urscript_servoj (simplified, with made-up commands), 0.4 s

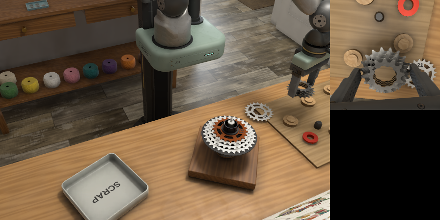R joints -10 33 12 90 -7 58 11, 572 171 109, 0 0 -100, 21 -98 0, 77. Torso joints 453. Base. Camera 1123 -512 711, -68 30 -66, 41 91 0
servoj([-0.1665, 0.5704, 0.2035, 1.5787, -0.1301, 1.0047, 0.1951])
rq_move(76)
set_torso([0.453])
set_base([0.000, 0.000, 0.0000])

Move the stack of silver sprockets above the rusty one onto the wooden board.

servoj([-0.2947, 0.6454, 0.2056, 1.5795, -0.1552, 0.9317, 0.3185])
rq_move(100)
